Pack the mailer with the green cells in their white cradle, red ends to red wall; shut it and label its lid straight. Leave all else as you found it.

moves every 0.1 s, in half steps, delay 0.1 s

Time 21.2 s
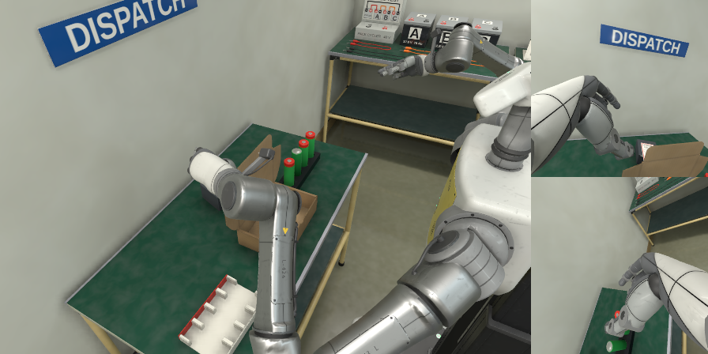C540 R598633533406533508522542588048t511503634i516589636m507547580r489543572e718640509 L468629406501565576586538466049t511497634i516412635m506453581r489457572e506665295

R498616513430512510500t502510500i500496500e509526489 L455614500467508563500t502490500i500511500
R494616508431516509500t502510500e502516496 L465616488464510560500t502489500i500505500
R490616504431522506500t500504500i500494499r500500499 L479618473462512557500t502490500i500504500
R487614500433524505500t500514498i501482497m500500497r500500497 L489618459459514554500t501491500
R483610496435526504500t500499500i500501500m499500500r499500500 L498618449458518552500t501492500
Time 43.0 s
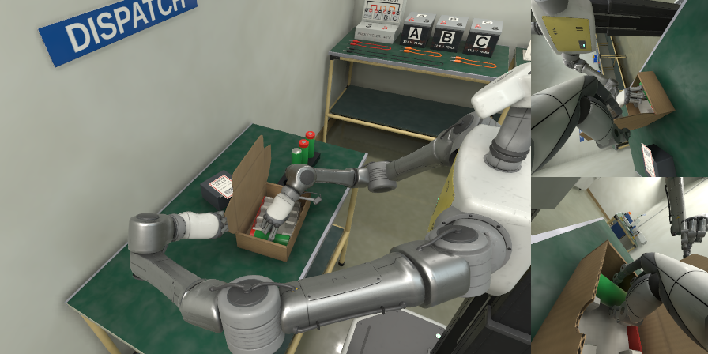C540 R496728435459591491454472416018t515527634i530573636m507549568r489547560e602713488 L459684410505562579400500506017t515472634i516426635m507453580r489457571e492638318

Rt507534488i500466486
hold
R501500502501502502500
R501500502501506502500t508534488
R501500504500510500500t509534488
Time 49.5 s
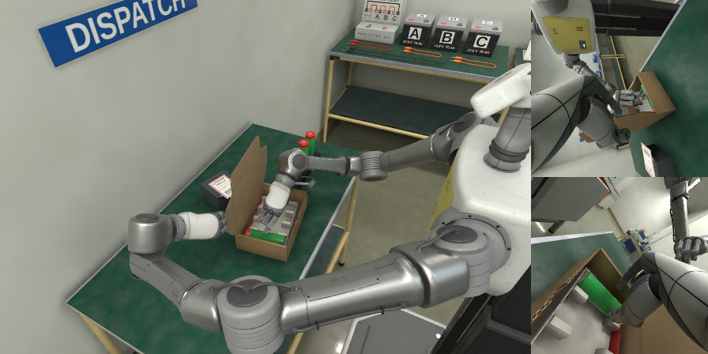C540 R496717439458590492475479405024t514523633i518579636m507548572r489546564e595704496 L458684410505562579400500506017t515472634i516426635m507453580r489457571e492638318

R572466596546490526500m500499505
R577482608540490521500m500499505r500498504
R580490614533488519500
R578494615527486519500
R578498618522486516500
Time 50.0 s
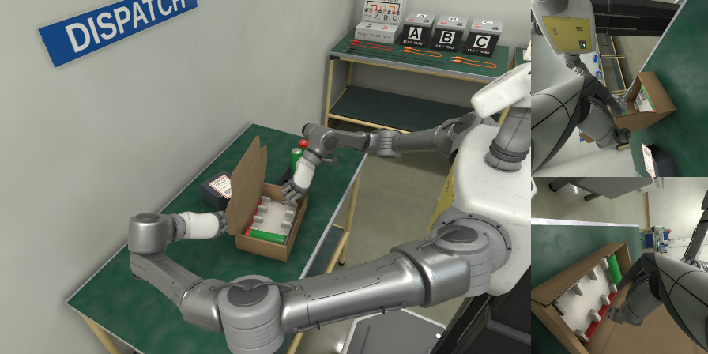C540 R514708466438576520484512402023t514523634i517578636m507547580r489544571e615695517 L458684410505562579400500506017t515472634i516426635m507453580r489457571e492638318

R576502619517488514500
R576502619512488514500e623484520
R576504619508488512500e618488509
R573504622503488513500e608488499
R572504623500488513500e594494493
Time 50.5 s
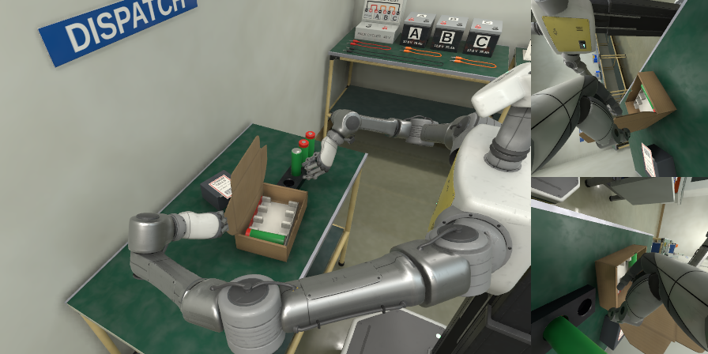C540 R534707497426564521494525403023t514523634i517578636m507547580r489543571e649690526 L459684410505562579400500506017t515472634i516426635m507453580r489457571e492638318

R570504624496488514500e575500486
R570506624491490513500e555506484
R566506625488490513500e531506487
R561508622484490512500e506506495
R546510608479492513500
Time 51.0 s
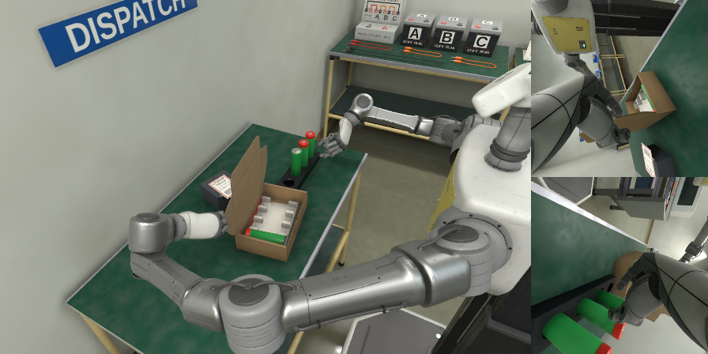C540 R552708530416554508503518402023t514523634i517578636m507547580r489543571e668689523 L459684410504562579400500506017t515472634i516426635m507453580r489457571e492638318

R529512589476494512500
R509510556481494509500
R497510527488498505500
R495506507494500502500
hold
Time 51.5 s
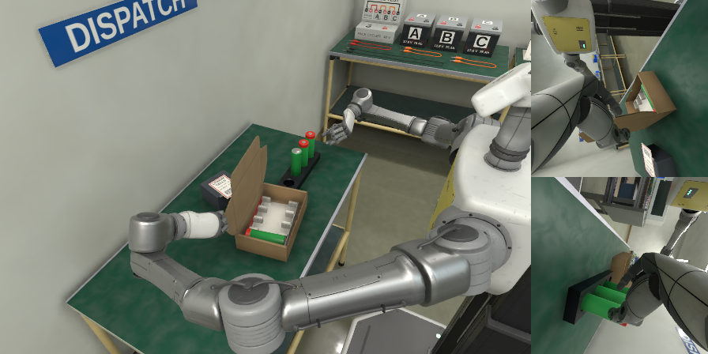C540 R558710549412546492509501400023t514523634i517578636m507547580r489543571e661690524 L459684411504562578400500506017t515472634i516426635m507453580r489457571e492638318

hold
hold
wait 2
R500498497
hold
hold
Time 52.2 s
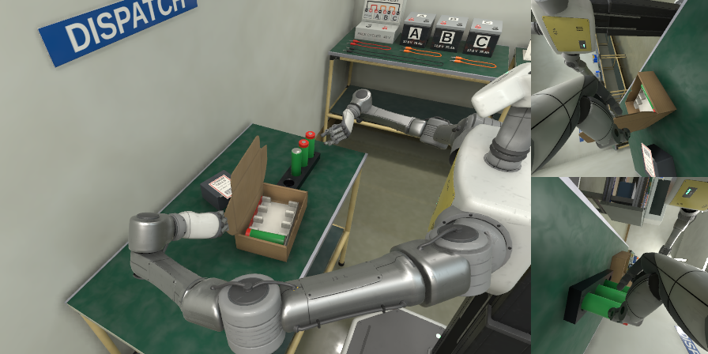C540 R558710549412546492509500400023t514523634i517578636m507547580r489543571e661691524 L459684411505562578400500506017t515472634i516426635m507453580r489457571e492638318

R489502496i499500500
R476508494t499497500i499503500
R462516493t499494500i500507500
R451520492
R448520492499500498500
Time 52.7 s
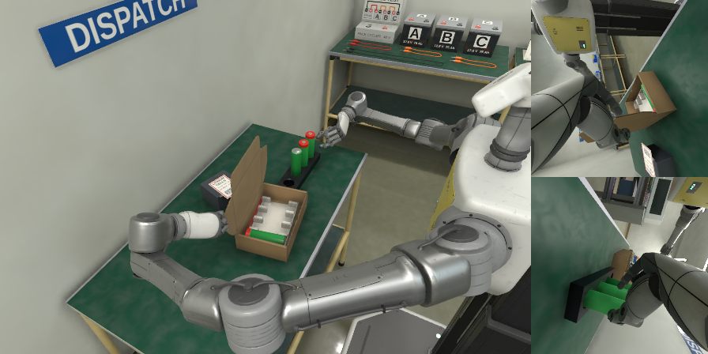C540 R551713548411546492509500400029t513519634i516583636m507547580r489543571e656692524 L459684411504562578400500506017t515472634i516426635m507453580r489457571e492638318

R457518493
R469512495
R482506497
R492502497
hold
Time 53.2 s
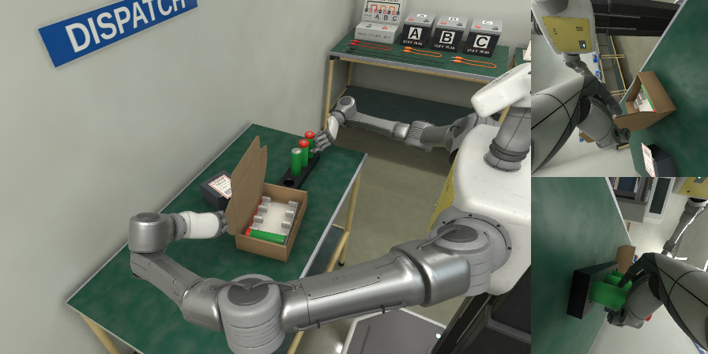C540 R542717548412546492509499400032t513517634i517585636m507547580r489543571e647693524 L459684411504562578400500506017t515472634i516426635m507453580r489457571e492638318

hold
hold
Rt501503500i500498500
Rt501506500i500495500
Rt501507500i499494500
Ri500494500
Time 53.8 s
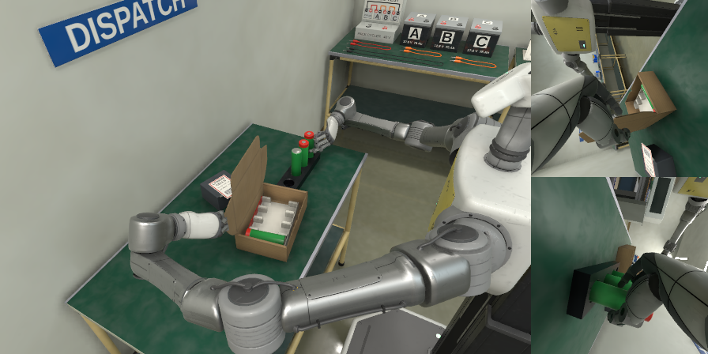C540 R542717547412546492509500400029t514520634i517583636m507547580r489543571e646693523 L459684410504562578400500506017t515472634i516426635m507453580r489457571e492638318

Rt501504500i500493500
Rt500499500i500493500
Rt500502499i500496499
Rt501517496i502484495m500500498r500500498
Rt503531491i504473491m500500496r500500497
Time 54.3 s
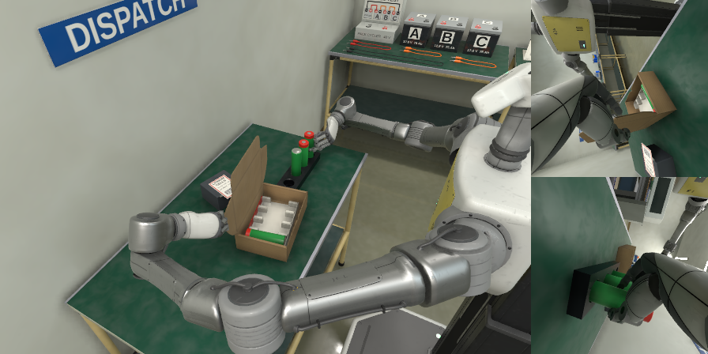C540 R542717547412546492509500400023t514523634i516576636m507547580r489543571e646693523 L459684410505562578400500506017t515472634i516426635m507453580r489457571e492638318

Rt504537487i505467487r500500497
Rt504536487m500500497r500500497
Rt504536487m500500497r500500497
R502498499t504535488i504467487m500500497r500500497
R502492499t504535488m500500497r500501497
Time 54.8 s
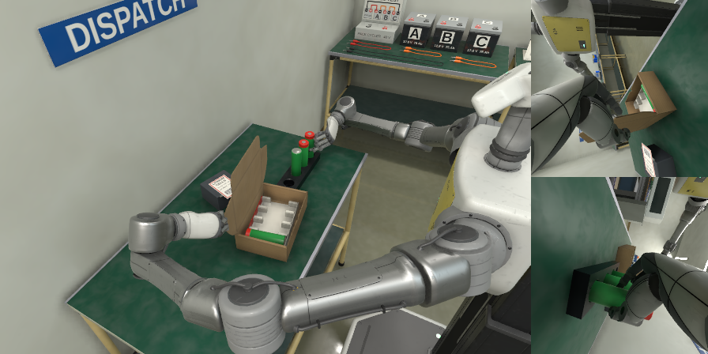C540 R542717547412546492509500400019t515526634i518574635m507548575r489544567e646693523 L459684410504562578400500506017t515472634i516426635m507453580r489457571e492638318

R502478499t504535487m500500497r500501497
R502454499t504536487m500500497r500501497
R503430497t504536487m500500497r500501497
R514412485502496496500t504536487m500500497
R528408468501488486500t504536487m500501498r500501499e510458523
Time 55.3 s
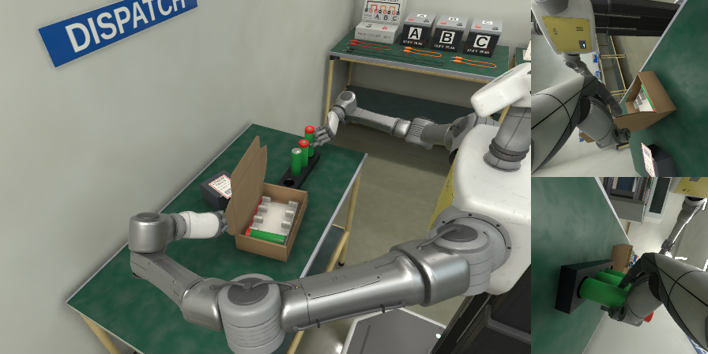C540 R542709548412547492509500400019t514525634i516574635m507548570r489545562e648690525 L459684411505562578400500506017t515472634i516426635m507453580r489457571e492638318

R532422436502486477500t504536487m500501498r500501499
R527444397502490472500t503536487
R514466372502494472500t503536487
R496478364502498472500t503536487
R479488362502504475500t503536487e473496505
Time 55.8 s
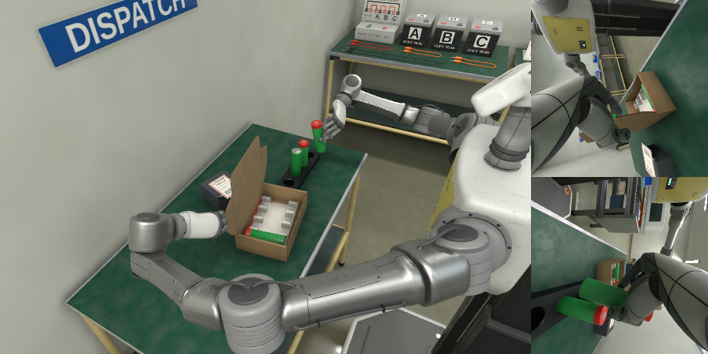C540 R548693527424564487516499401020t514525634i516574635m507549567r489546560e655681530 L459684411505562578400500506017t515472634i516426635m507453580r489457571e492638318

R469492363500508476500t503536487e453502504
R460494365499510477500t503536487e433500502
R454494368499512477500t503536487e415496502
R449498367499516477500t503536487e398496498
R444500368499518477500t503536487e385498489
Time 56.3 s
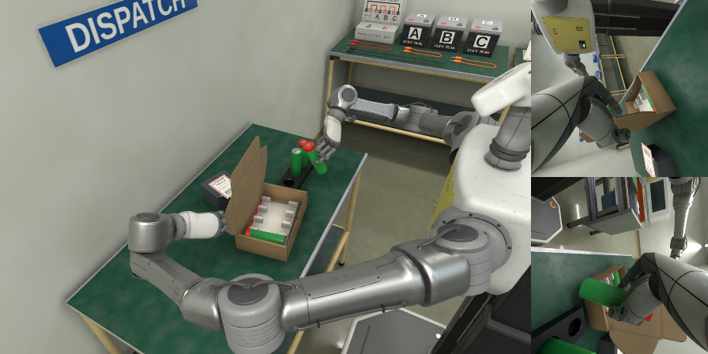C540 R540692491441581494508498400020t514525634i516574635m507549567r489546560e642679531 L459684411505562578400500506017t515472634i516426635m507453580r489457571e492638318

R440500372499518477500t503536487e371494479
R438502374499520477500t503536487e368496469
R435508376499524477500t503536487e363496455
R432514382499526474500t503536487
R445526405498526476500t503536487
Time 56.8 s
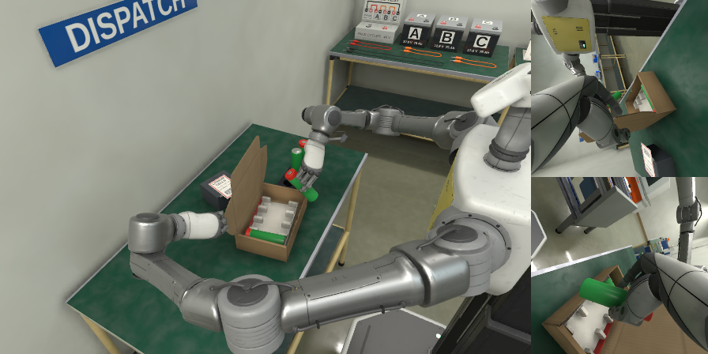C540 R524695458461592504488499401020t514525634i516574635m507549567r489546560e608677525 L458684410505562578400500506017t515472634i516426635m507453580r489457571e492638318

R462540438497522481500t503536487
R475544471498514489500t503536487
R478540496497506497500t503536487
R477536507t503536487
R477532510t503536487
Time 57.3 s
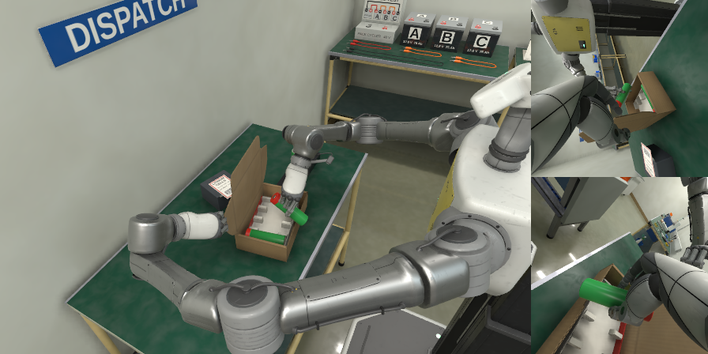C540 R513706444477597508472501404020t514525634i516574635m507549567r489546560e592680515 L458684410505562579400500506017t515472634i516426635m507453580r489457571e492638318

R482528507t503536487
R490522504t503536487
R497512503t503536487
Rt503536487
Rt503536487
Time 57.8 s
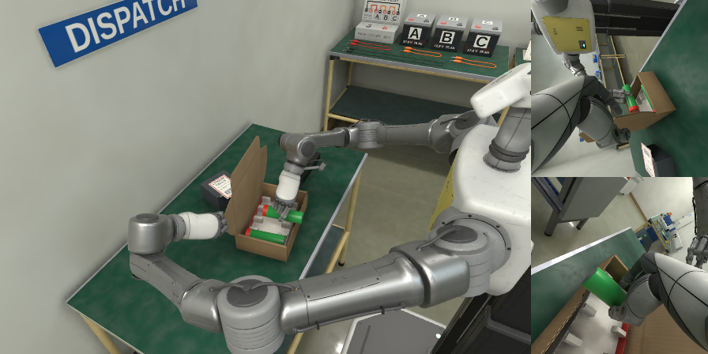C540 R508713445477597507472500404020t514525634i516574635m507549567r489546560e592683513 L458684410505562579400500506017t515472634i516426635m507453580r489457571e492638318

Rt503536487
R503498500t503536487
Rt503536487
Rt503536487
R504496502t503536487
Rt503536487
R504498502t503536487
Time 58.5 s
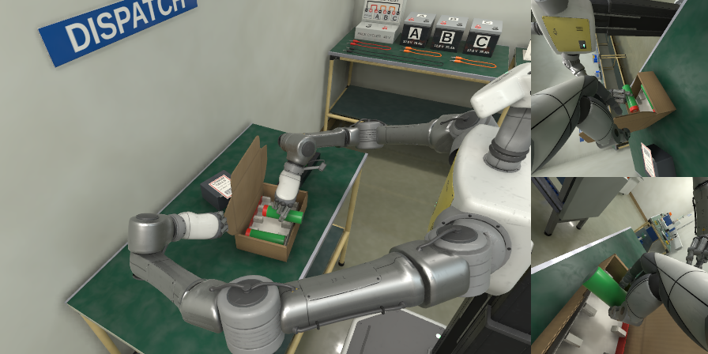C540 R509712445477597507472500404020t514525634i516574635m507549567r489546560e592683513 L458684410505562579400500506017t515472634i516426635m507453580r489457571e492638318

Rt503536487
Rt503536487
R501496502t503536487
R495494504498500501500t503536487
R487490509494500502500t503536487
R473490515488500505500t503536487
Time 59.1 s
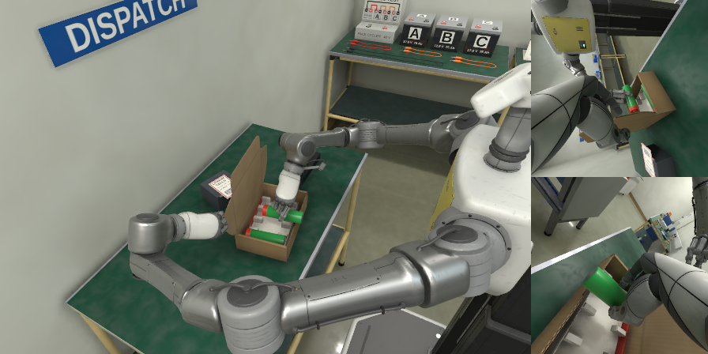C540 R508712446477597507472500404020t514525634i516574635m507549567r489546560e592683513 L458684410505562579400500506017t515472634i516426635m507453580r489457571e492638318

R463496519484498506500t503536487
R465510517481498506500t503536487
R472522514484500506500t503536487
R487538506490500504500t503536487
R497546497t503536487
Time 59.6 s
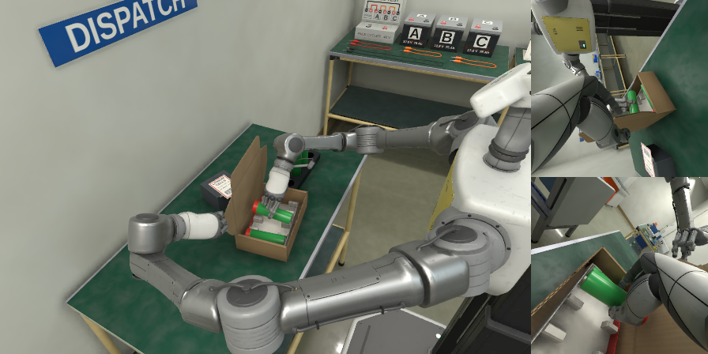C540 R499714449473596493473485405020t514525634i516574635m507549567r489546560e592687510 L458684410505562579400500506017t515472634i516426635m507453580r489457571e492638318

R501548492t503536487
R501542492t503536487
R502536493t503536487
R502524496500500503500t502536487
R504514499t502536487
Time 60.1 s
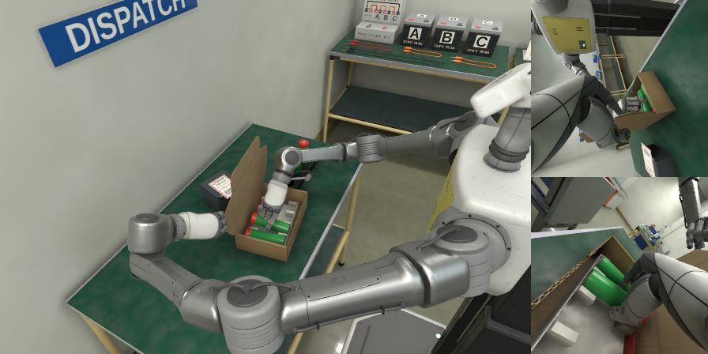C540 R498727448473596491473483405020t514525634i516574635m507549567r489546560e594694506 L458684410505562579400500506017t515472634i516426635m507453580r489457571e492638318

R504506499t502536487
Rt502536487
R503500500t502536487
R503500500500500500500t502536487
Rt502536487
R503500500500500500500t501524493i503478493
Rt500506499i501495499
R503498500t500499500i500501500
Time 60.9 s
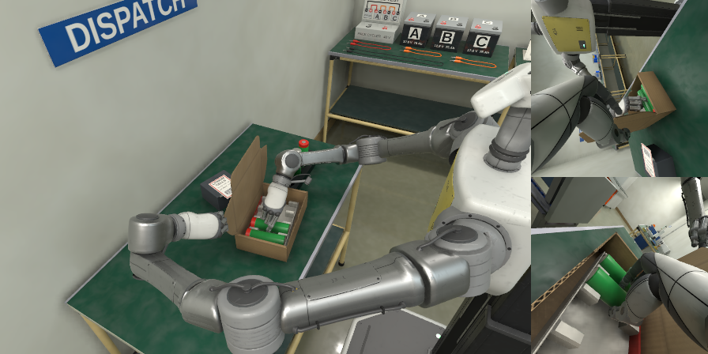C540 R498729447473596490473483405020t514525634i516574635m507549567r489546560e594695505 L458684410505562579400500506017t515472634i516426635m507453580r489457571e492638318

hold
hold
R501496502t500499500i500501500
R503492503t500498500i500502500
R504484505
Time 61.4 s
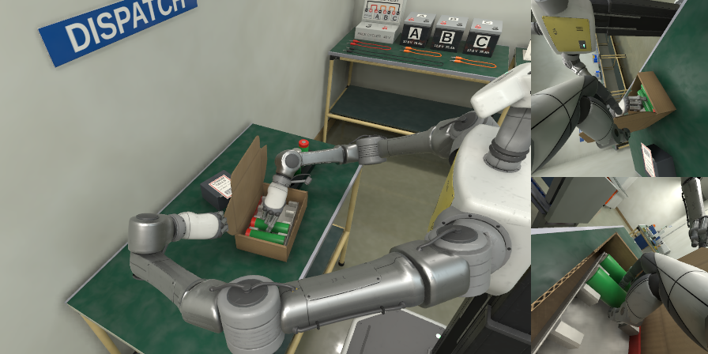C540 R498729447473596491473483405023t514523634i516577635m507549567r489546560e594695505 L458684410505562579400500506017t515472634i516426635m507453580r489457571e492638318

R505468506500500503500
R509440511505500509500m500500501r500499501
R520424520510500521500i500499500m500499506r500498505
R541432541519498537500t500501500r500498508e559490547
R561452564525494550500m500500506r500499508
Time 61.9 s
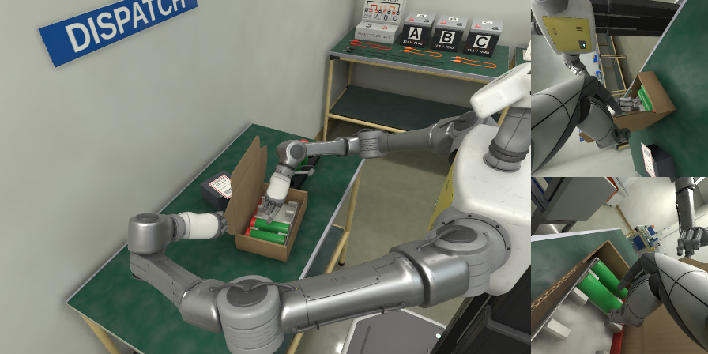C540 R499717450465594494474485405025t514521634i516578635m507548569r489545562e596690511 L458684410505562579400500506017t515472634i516426635m507453580r489457571e492638318

R577470586527492553500t500502500m499500506r500499506
R586484600525490547500m499500506
R586494608518488540500m500500502
R584500612516488534500m500500502r500500501
R582502614514488528500m500500502
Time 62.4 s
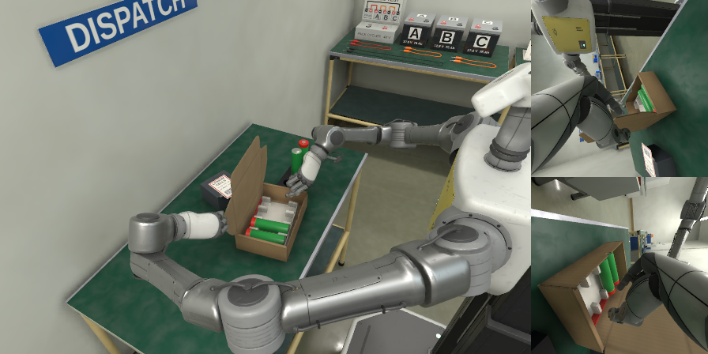C540 R518708474428569508486497401023t514523634i516578635m507547578r489543571e632691524 L459684410505562579400500506017t515472634i516426635m507453580r489457571e492638318

R579504616510488523500
R575506617506488519500e596512483
R574506619503488516500e575512480
R572504620500488513500e556504486
R568504621498490510500e536498493
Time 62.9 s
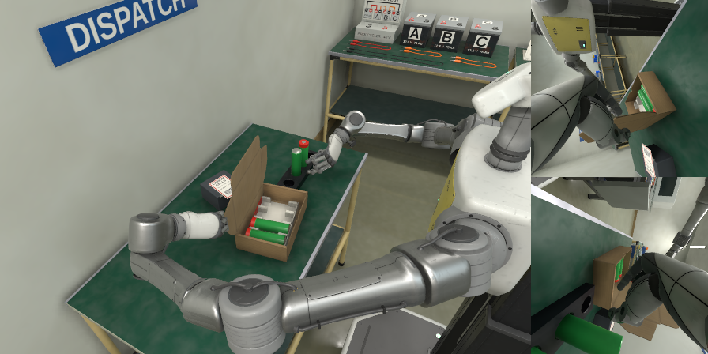C540 R538708505415552504498504400023t514523634i516578635m507547580r489543571e662692522 L459684410505562579400500506017t515472634i516426635m507453580r489457571e492638318

R557506618497490508500e511494501
R541508605497490505500e488492508
R516508573495492504500
R497508539496496501500
R495506515
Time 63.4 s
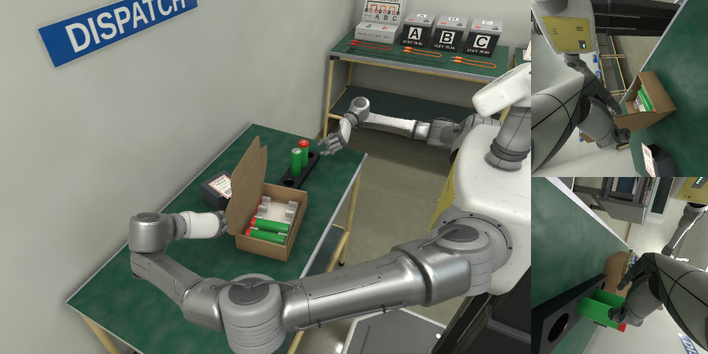C540 R551710532411545493509501400023t514523634i516578635m507547580r489543571e665691522 L459684411504562578400500506017t515472634i516426635m507453580r489457571e492638318

hold
hold
hold
hold
hold
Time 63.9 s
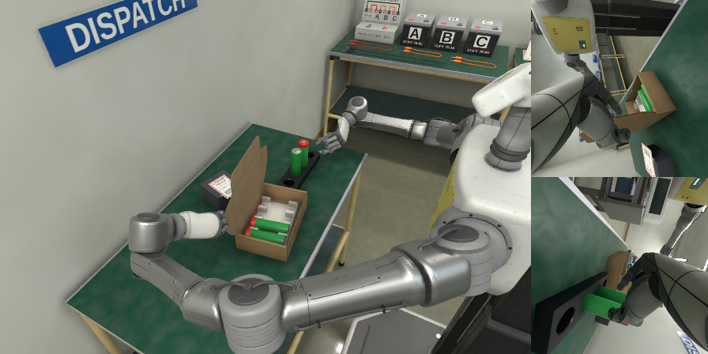C540 R550711534411546492509500400023t514523634i516578635m507547580r489543571e663691523 L459684411504562578400500506017t515472634i516426635m507453580r489457571e492638318

R499500498
R499498496
R500498497
hold
hold
R490502495t500499500i500501500
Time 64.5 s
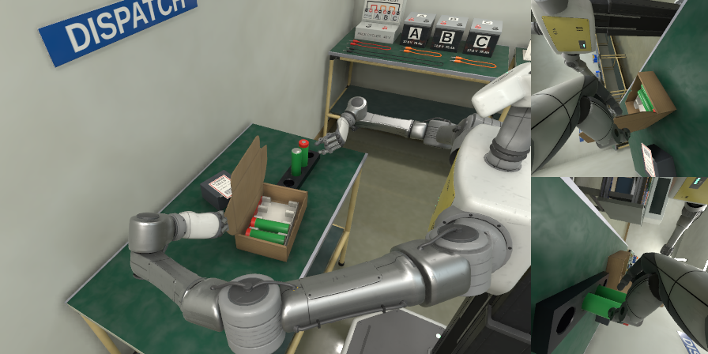C540 R550711534411546492509500400023t514523634i516578635m507547580r489543571e663691523 L459684410505562578400500506017t515472634i516426635m507453580r489457571e492638318

R476508494t499496500i500505500
R461514494t499494500i500507500
R451518495i500505500
R451518495
R457518493
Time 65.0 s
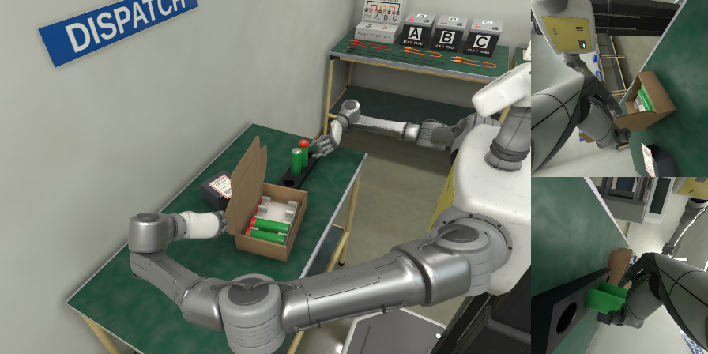C540 R542714533411546492509500400031t513518634i516584635m507547580r489543571e656693523 L459684410504562578400500506017t515472634i516426635m507453580r489457571e492638318

R471512494501500502500
R483506496
R493500498
hold
hold
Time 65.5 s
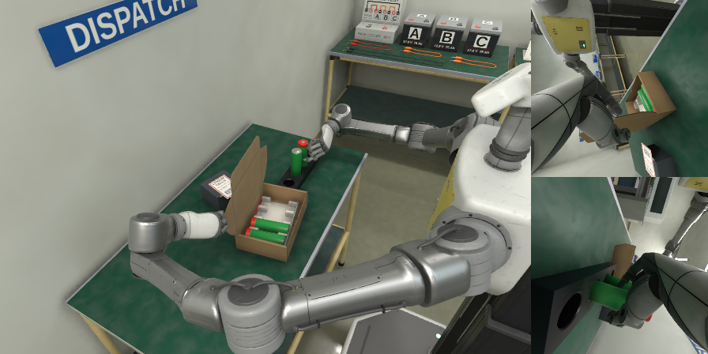C540 R534717532411545492509500400032t513517634i516584635m507547580r489543571e648695522 L459684410504562578400500506017t515472634i516426635m507453580r489457571e492638318

Rt501503500i500498500
Rt501507500i500495500
Rt501506500
Rt501504500i500495500
Rt501503500i500495500
Rt501503500i500495500
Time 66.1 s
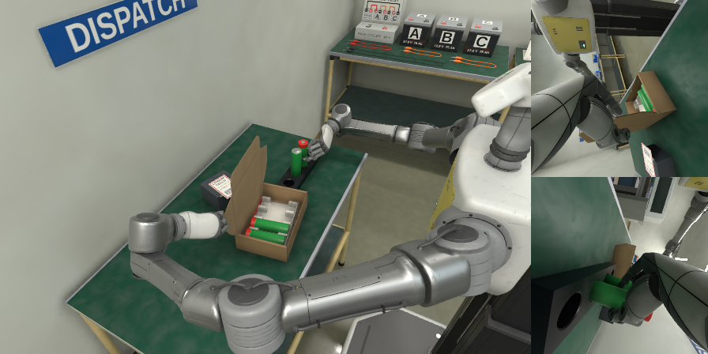C540 R534717532411545492509500400024t514523634i517579635m507547580r489543571e648695522 L459684410504562578400500506017t515472634i516426635m507453580r489457571e492638318

Rt500499500i500495500
Rt501512497i501488497m500500499r500500499
Rt502525493i503476493m500500496r500500497
Rt504536487i505468487r500500497
Rt504535488m500500497r500500497
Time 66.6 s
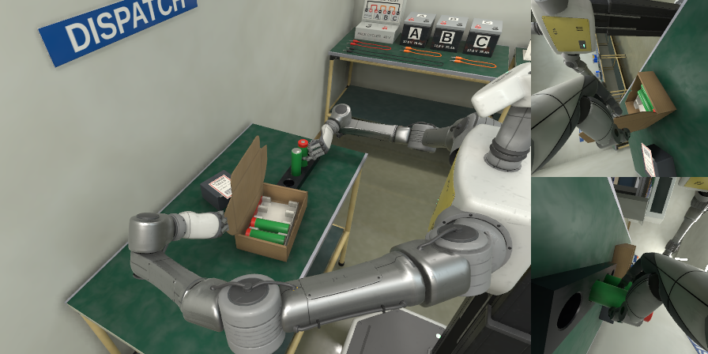C540 R534717532411545492509500400020t514525634i517575635m507547578r489543569e648695522 L459684410505562578400500506017t515472634i516426635m507453580r489457571e492638318

Rt504535488i504467487m500500497r500500497
Rt504535488m500500497r500500497
R503492500t504535487m500500497r500500497
R502476499t504536487m500500497r500501497
R502450499t504535487m500500497r500501497
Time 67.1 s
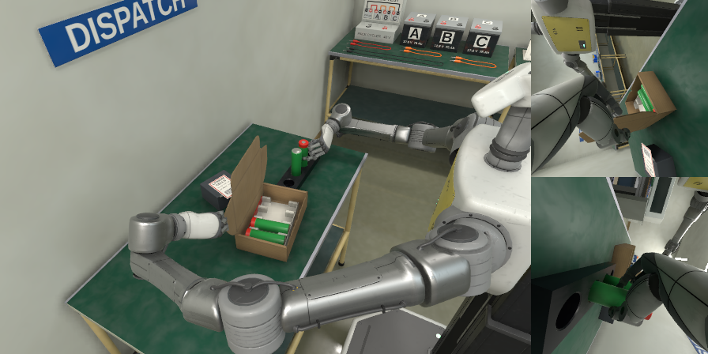C540 R534717532411545492509500400019t515526634i519575635m507547573r489544565e649695522 L459684411505562578400500506017t515472634i516426635m507453580r489457571e492638318

R503428497500498497500t504535488m500500497r500501497
R514412488498496489500t505535487m500500497r500501498
R523406472497494479500t505535487m500501498
R527420437497494466500t505535487m500501498r500502499
R524444402497496457500t505535487e494446526
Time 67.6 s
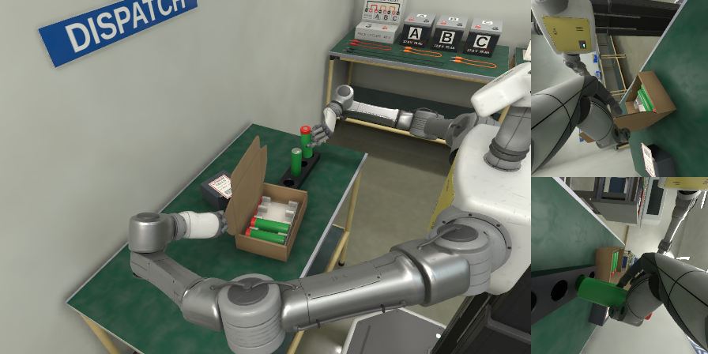C540 R537697528418556489512497401019t515526634i519574635m507548568r489545561e650684529 L459684411505562578400500506017t515472634i516426635m507453580r489457571e492638318

R509468379499504456500t505535487e479462518
R490482369500510460500t505535487
R474492366501514465500t505535487
R464496367501516467500t505535487
R457502371499520469500t506535487
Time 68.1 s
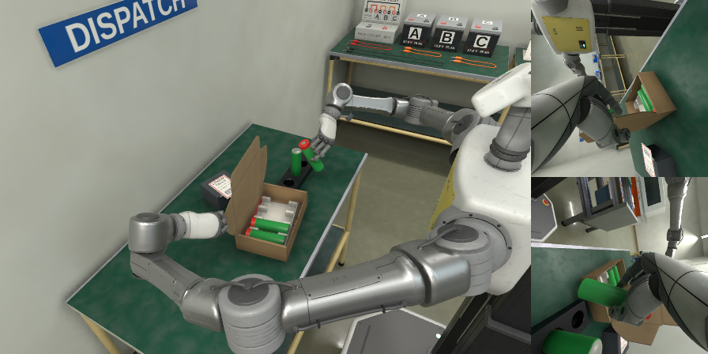C540 R536692496444582495502495400019t515526634i519575635m507548568r489547560e644672534 L459684410505562578400500506017t515472634i516426635m507453580r489457571e492638318

R450506374499522472500t506535487
R446512380501524473500e378498478
R447520390502526475500
R460536421501524480500
R476548457500518487500
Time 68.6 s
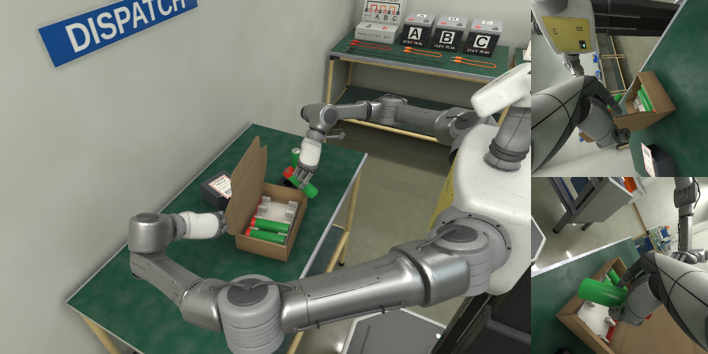C540 R523698465468594507478499402019t515526634i519575635m507548568r489547560e615668531 L458684410505562578400500506017t515472634i516426635m507453580r489457571e492638318

R481546487498508494500
R479538503499502498500
R477532507
R478530508
R484524506
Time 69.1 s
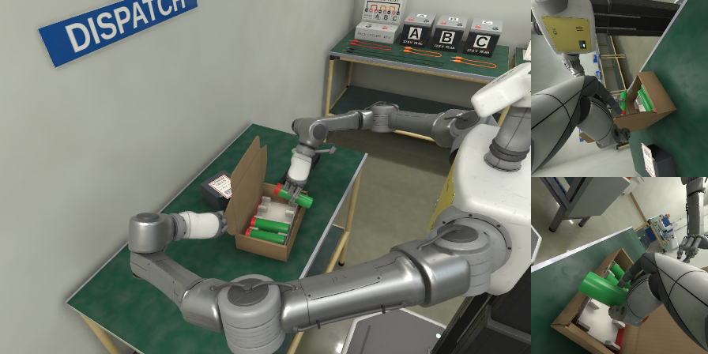C540 R517709463473596508472500404019t515526634i519575635m507548568r489547560e607673527 L459684410504562579400500506017t515472634i516426635m507453580r489457571e492638318

R493516504
R498506501
R501502502
hold
hold
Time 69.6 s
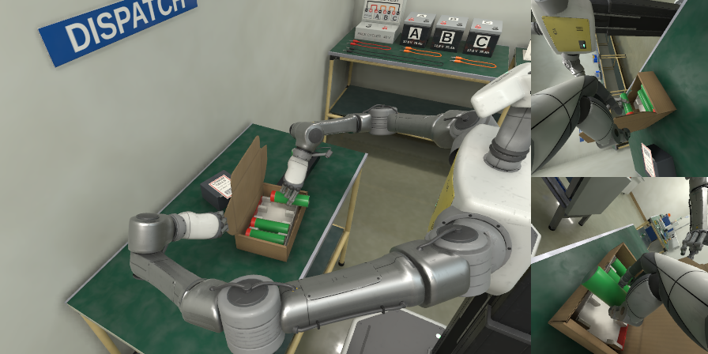C540 R515713464473596508472500404019t515526634i519575635m507548568r489547560e606675525 L459684410505562579400500506017t515472634i516426635m507453580r489457571e492638318

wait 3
R504496502
Rt508535487
Rt508535487
Rt508535487
Rt509535487
R498496501501500502500t509535487
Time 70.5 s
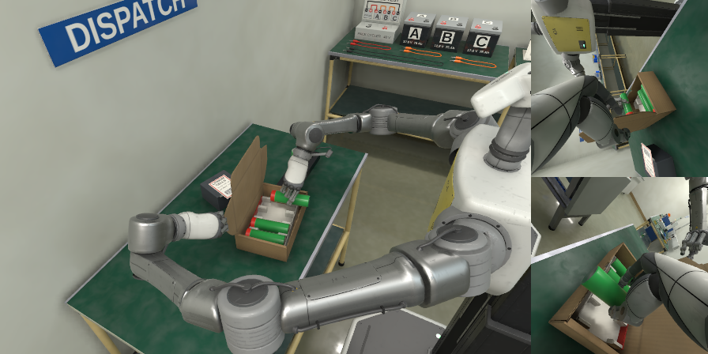C540 R515712464473596508472500404019t515526634i519575635m507548568r489547560e606675526 L458684410505562579400500506017t515472634i516426635m507453580r489457571e492638318

R490492504506500500500t509535487
R478492506514500498500t509535487
R466492506523502496500t509535487
R458498507532502494500t509535487
R457506508534502494500t509535487
